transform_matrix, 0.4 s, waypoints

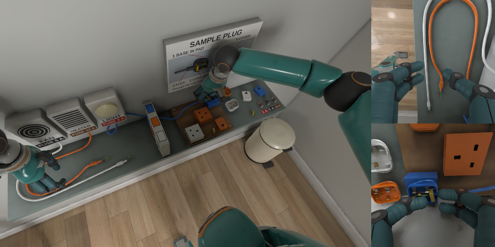R 583 -171 55, 18 0 -98, -8 100 -2, 15, tips 0 -17 129, 12 16 130, -12 16 130. L 445 376 87, 0 0 -100, 100 5 0, 30, tips 0 24 146, 12 -23 147, -12 -23 147. Base. Camera 212 94 633, 43 -21 -88, -35 -93 5
right matrix: -0.980 -0.078 0.182 0.583 -0.081 0.997 -0.004 -0.171 -0.182 -0.019 -0.983 0.055; gripper: 0.015; thumb: 0.000 -0.017 0.129; index: 0.012 0.016 0.130; middle: -0.012 0.016 0.130
left matrix: -0.054 0.999 -0.005 0.445 0.999 0.054 -0.001 0.376 -0.001 -0.005 -1.000 0.087; gripper: 0.030; thumb: 0.000 0.024 0.146; index: 0.012 -0.023 0.147; middle: -0.012 -0.023 0.147
base: 0.000 0.000 0.000

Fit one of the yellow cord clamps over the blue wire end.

right matrix: -0.980 -0.075 0.183 0.584 -0.077 0.997 -0.005 -0.172 -0.182 -0.019 -0.983 0.049; thumb: 0.000 -0.016 0.129
left matrix: -0.054 0.999 -0.005 0.445 0.999 0.054 -0.002 0.376 -0.001 -0.005 -1.000 0.088
